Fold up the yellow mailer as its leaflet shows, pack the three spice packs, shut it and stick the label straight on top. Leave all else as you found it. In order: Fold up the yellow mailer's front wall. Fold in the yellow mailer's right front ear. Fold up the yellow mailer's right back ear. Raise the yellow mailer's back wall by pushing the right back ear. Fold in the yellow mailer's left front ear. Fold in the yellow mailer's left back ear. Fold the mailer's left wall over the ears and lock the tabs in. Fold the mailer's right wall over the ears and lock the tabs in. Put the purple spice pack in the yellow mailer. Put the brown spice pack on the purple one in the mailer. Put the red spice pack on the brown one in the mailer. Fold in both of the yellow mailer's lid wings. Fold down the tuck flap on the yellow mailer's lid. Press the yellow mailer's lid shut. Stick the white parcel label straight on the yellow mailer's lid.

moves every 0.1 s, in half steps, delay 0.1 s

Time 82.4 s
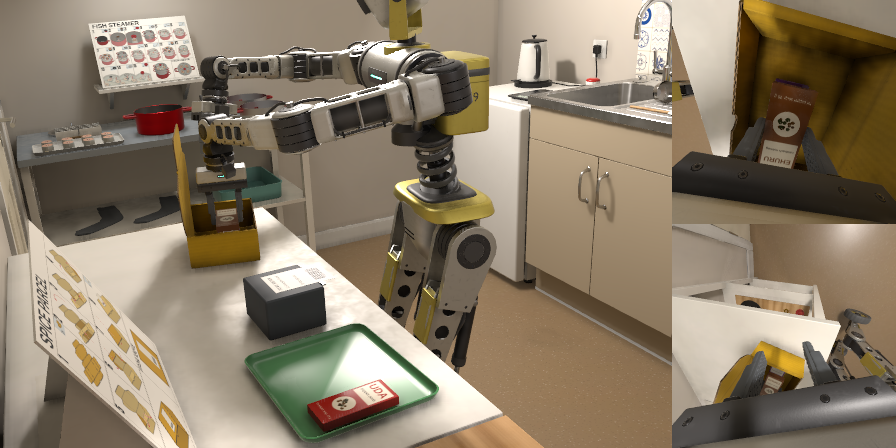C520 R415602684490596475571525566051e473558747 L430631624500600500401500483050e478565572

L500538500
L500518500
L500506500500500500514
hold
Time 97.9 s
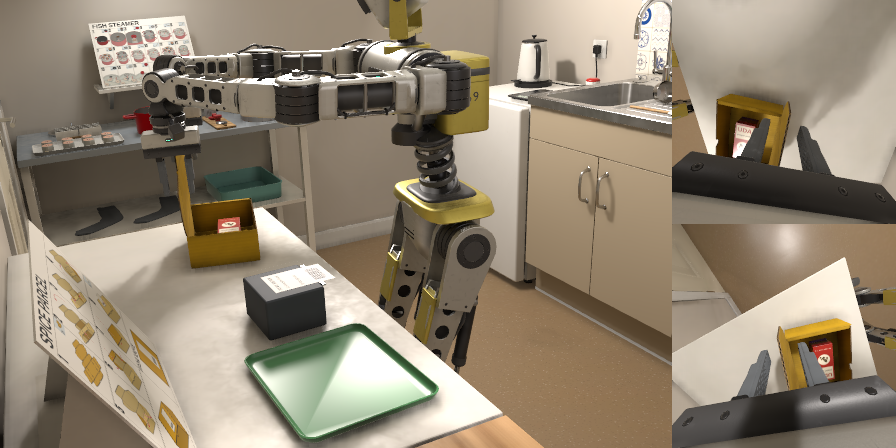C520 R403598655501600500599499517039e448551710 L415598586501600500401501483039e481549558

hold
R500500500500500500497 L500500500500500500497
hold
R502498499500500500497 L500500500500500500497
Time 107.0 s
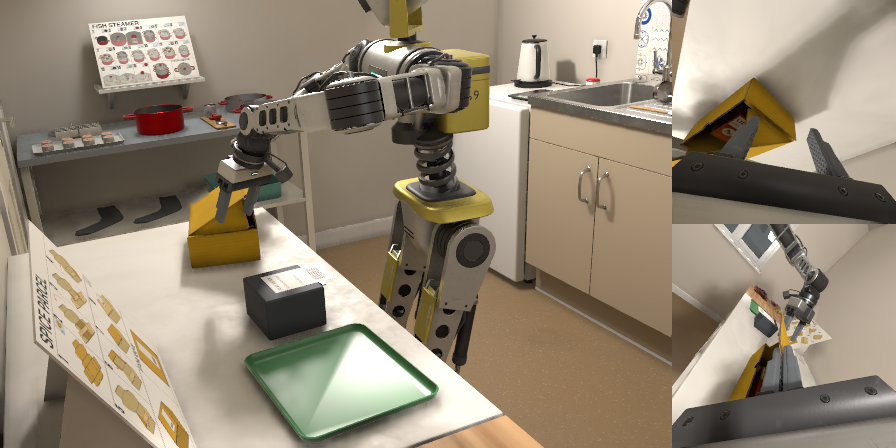C520 R446603647518499402454411492002e483576749 L440613586468593517433491426083e506546523

R522572505492500545500 L466534540490590478509
R515562503495500538500 L470540542493574485500
R510544502497502525500 L480542529497550493500
R504524502498502514500 L490542513497526497500
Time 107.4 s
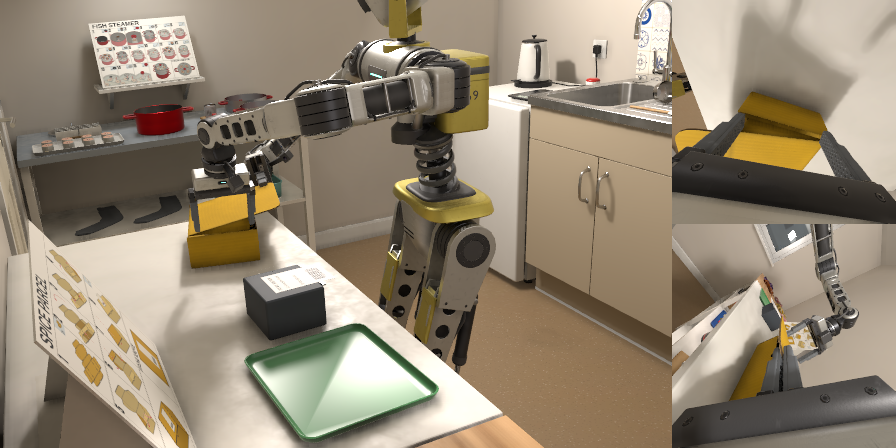C520 R450617648518499402482402497002e485582747 L434620594494598521403499475104e493551536

L495540504
L499528498
hold
hold
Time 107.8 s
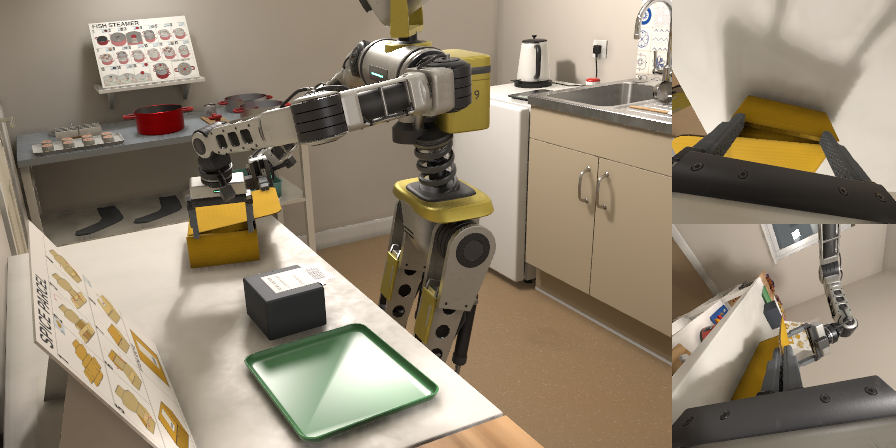C520 R451618648517500402486401498002e486584746 L433624595496598522402500483104e490554540

R497498500498500517500
R494494499495500535500
R490486498491500549500
R485478497490500557500
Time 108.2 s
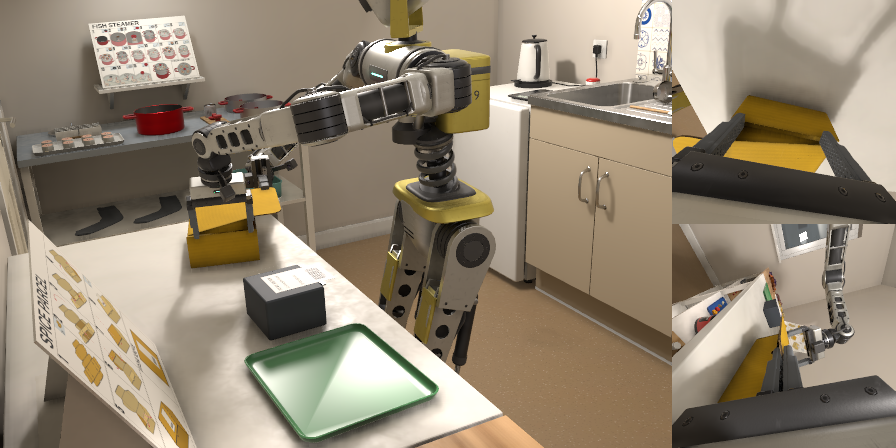C520 R451618648518500402503400500002e486584746 L433624595496597522402500483104e490555540

R478478495487500564500
R473482496486500568500
R469486494485500571500
R467488494485500574500e490516488
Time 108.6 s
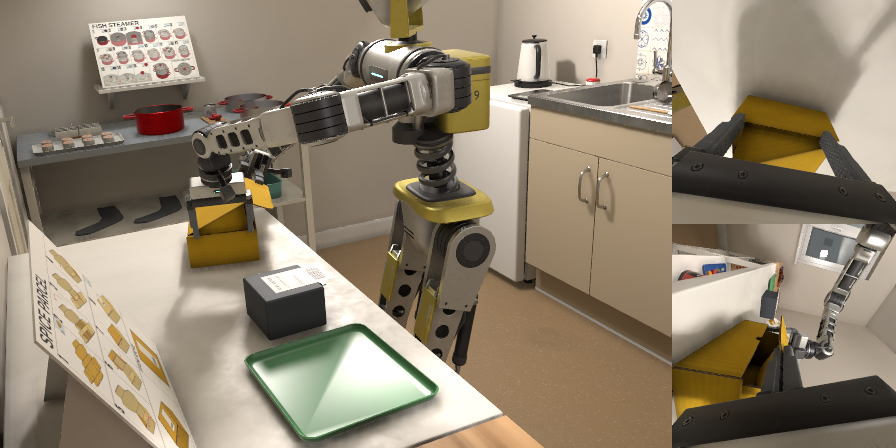C520 R446613647518500402548413508002e486586746 L433624595496597522402500483104e490555540

R467492494487500570500
R469494494486500560500
R479494496490500536500
R490492498498500507500
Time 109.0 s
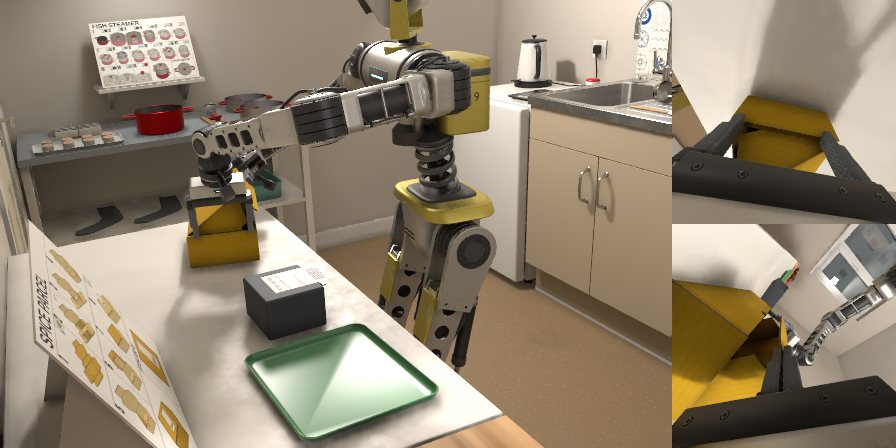C520 R440612646518500402582445515002e484590742 L433624595496597522402500483104e490555539

R500480500505500465500
R507470502513500427513
R506460501517500409500
R500458503517500407505
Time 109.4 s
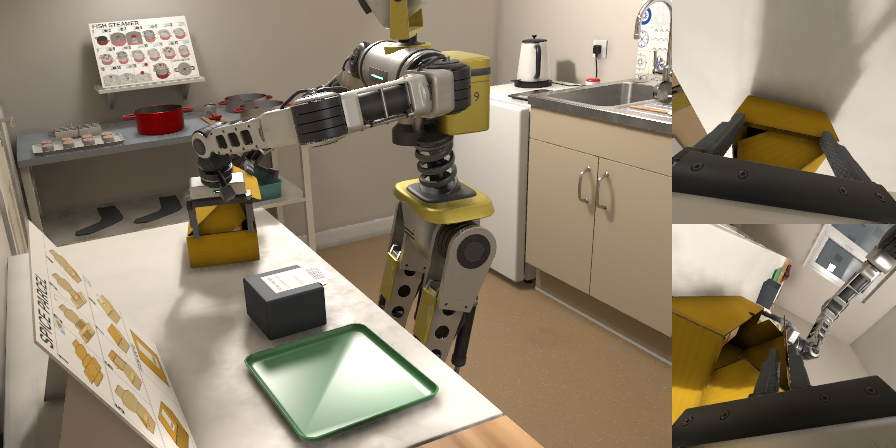C520 R441607646518500402559420510015e483587744 L433624595496597522402500483104e490555539

R496470511513500427500
R494486525509500457500
R489496547503500482500
R485498561504496499509
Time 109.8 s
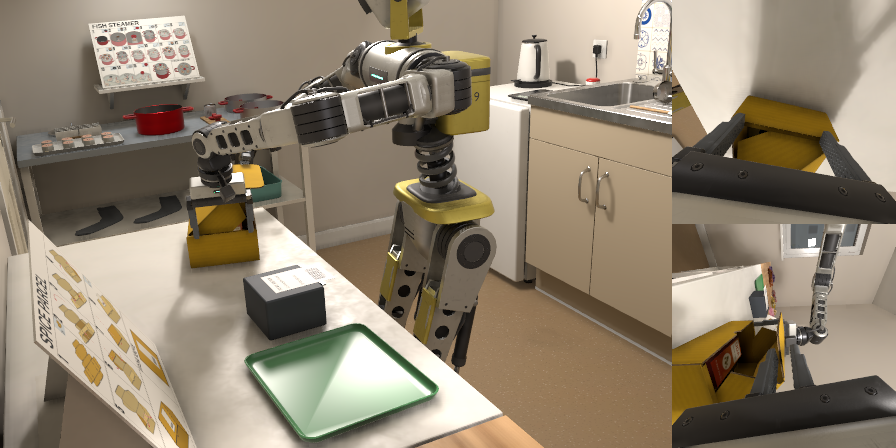C520 R441601650518500402517402503018e483580747 L433624595496597522402500483104e490555539

R490484544520474525500
R494466521539452548507
R494460505549440561500
R494466499552440561508
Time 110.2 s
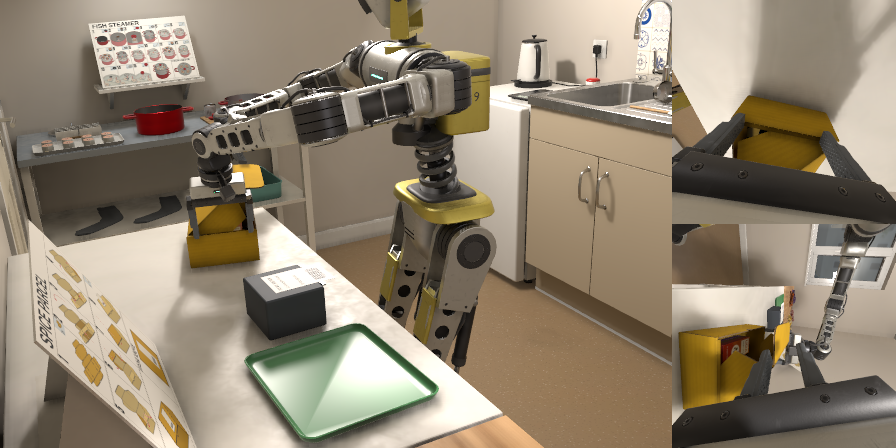C520 R439596658537525411540409491034e480574748 L433624595496597522402500483104e490555539

R493478488552440561500
R490490475552440561508e419466422
R488500463552440561500
R489504458552440561508
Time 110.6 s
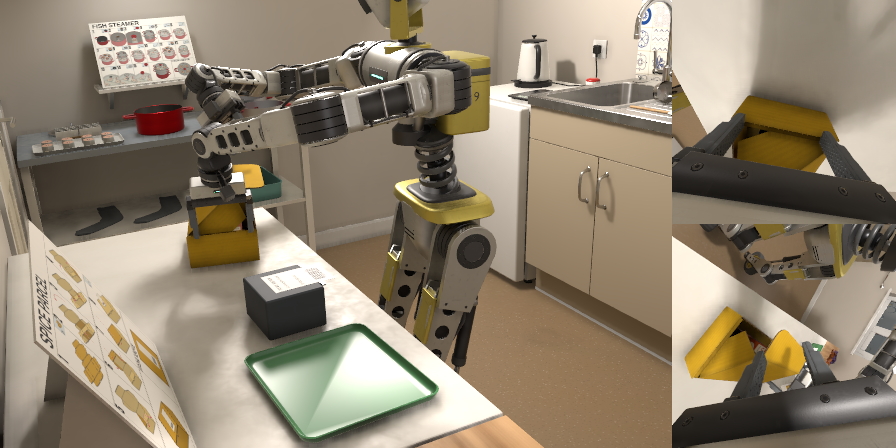C520 R438592655547573451580442489050e463568735 L433624595496597522402500483104e490555539

R491508451549440561500e439438402
R493510444546444558500e453416410
R498520443533462540500e468438418
R503526443515480519500
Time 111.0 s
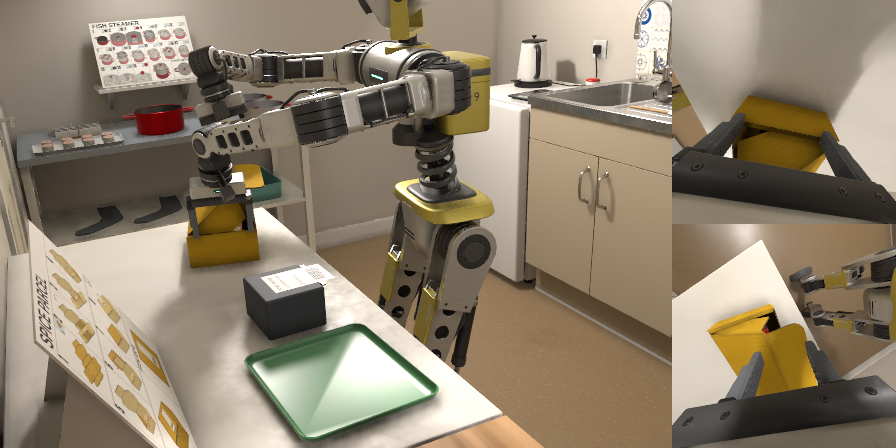C520 R437593644520598498597480514058e450555714 L433624595496597522402500483104e490555539

R502520465504494505500
hold
R499504498500500500500 L500524497
R497502500
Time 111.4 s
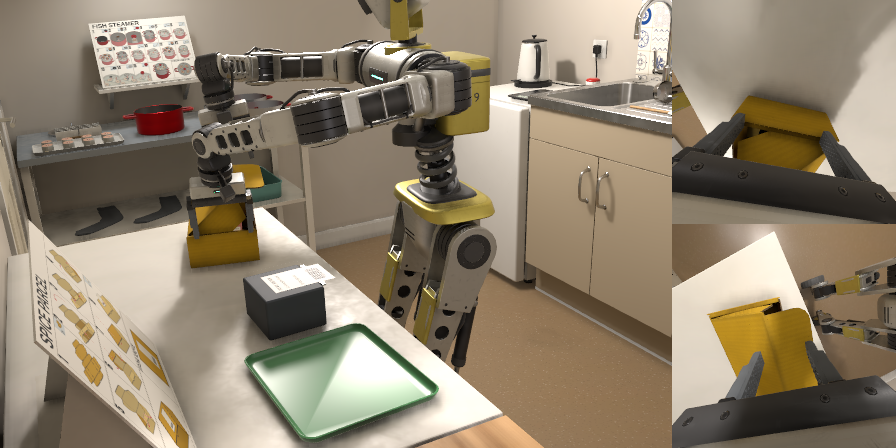C520 R438596638515599503597484518058e447552705 L433624595496598522402500483104e490555539

R499506498500500500500
R500528500498502510500
R501548502495502522500
R496540501492502538500
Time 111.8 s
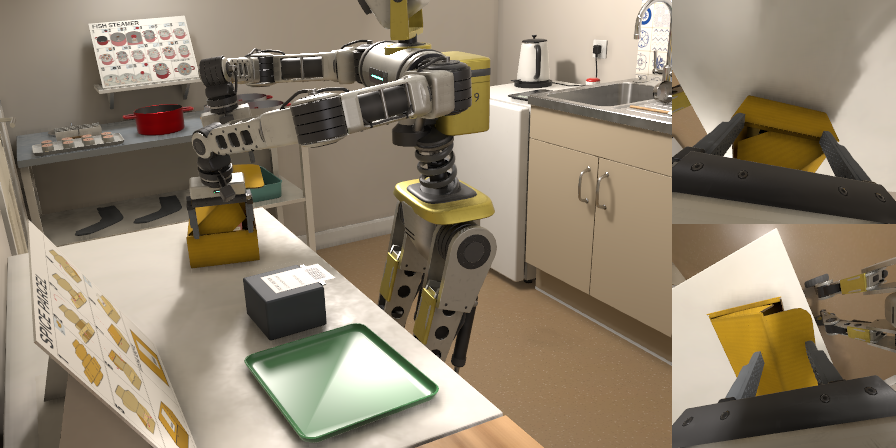C520 R438600638510599502598490517058e447553706 L433624595496597522402500483104e490555539

R489520499491502549500
R483518498490502552500
R479524496492500548500
R475530494
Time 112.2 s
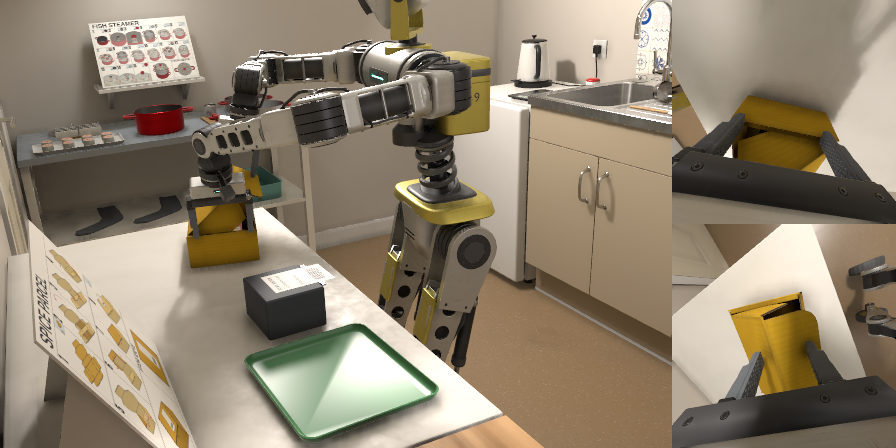C520 R436605638475597496595525516059e449555712 L433624595496597522402500483104e490555539

R471532495498500501500
R469534494501500489500
R473536496503500485500
R485536497
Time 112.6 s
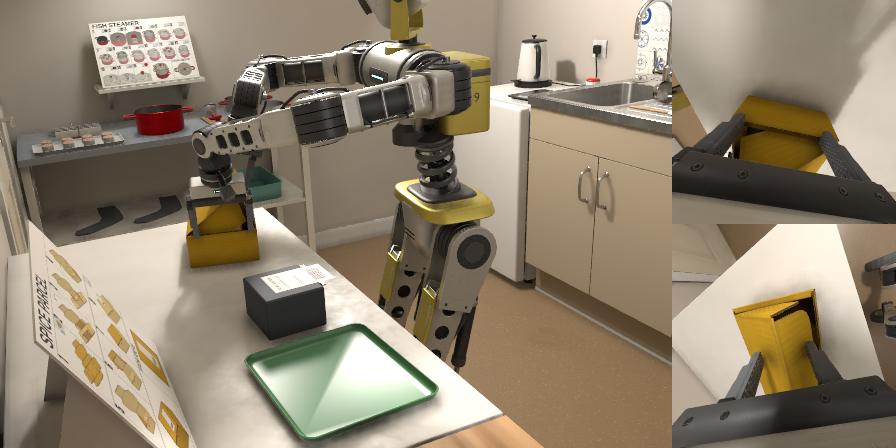C520 R432611637474596495595527516059e449558712 L433624595496598522402500483104e490555539

R494536499500500503500
R502534499499500511500
R504528499497500513500
R503522500498500507500
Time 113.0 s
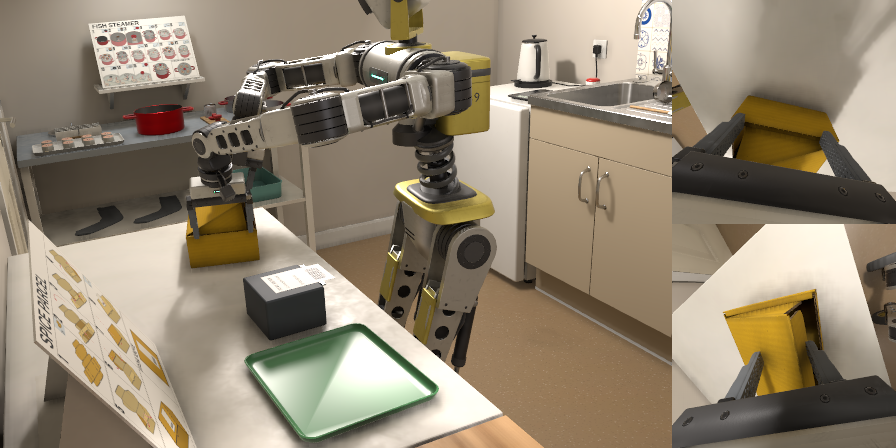C520 R432618637471595495594530516059e449561711 L433624595496598522402500483104e490555539

hold
hold
hold
R500508500502502493506
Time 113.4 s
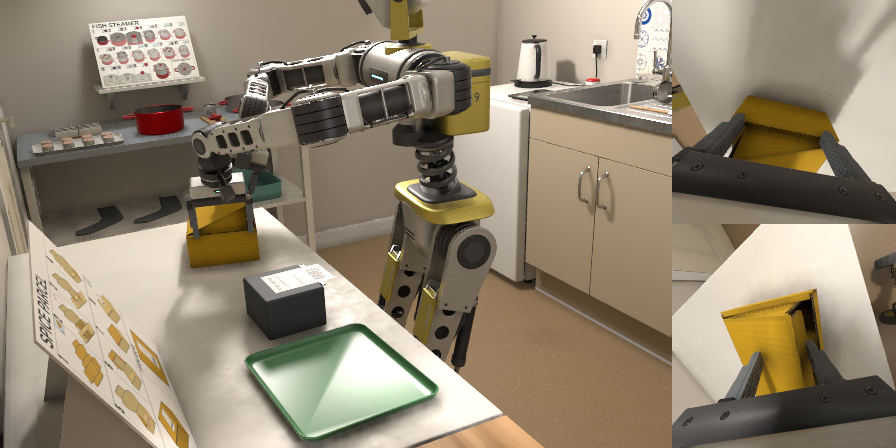C520 R432619637468595494593533516059e450562712 L433624595496598522402500483104e490555539

R506512501503502487526 L502520493497500500497
R511512501503502485500 L507492474497500503497
R520512502503500485500 L518462452498500510497
R520512502503500482500 L534440431497500528497e576458419
